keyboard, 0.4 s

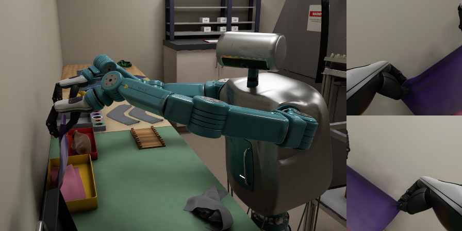R -397 343 1152, -29 91 -30, -89 -37 -26, 0, tips 14 39 125, 21 48 125, 4 49 127. L -335 350 933, -40 91 7, 89 38 25, 0, tips 16 -41 124, 21 -55 125, 4 -52 124. Base. Camera 589, 0 31 95, 100 0 0

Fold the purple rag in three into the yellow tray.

R> d13 f1 w5 L> d15 r2 w5
